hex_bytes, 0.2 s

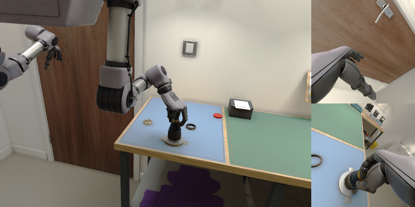R 110 443 823, 0 100 0, 79 0 -61, 33, tips 15 21 124, 22 69 125, 5 69 125, -12 43 56, -28 40 50. L -551 293 1166, -25 94 24, -23 18 -96, 96, tips 15 12 123, 26 -105 124, 5 -106 125, -16 -106 122, -40 -102 103. Base. Camera 544, 2 40 92, 100 -5 0

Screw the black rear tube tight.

8008008007FE8007F1AFA7ED79F81180083780680083E80F800800800800800800800800800800800800000800800800800800800800800800800800800800800800800800800
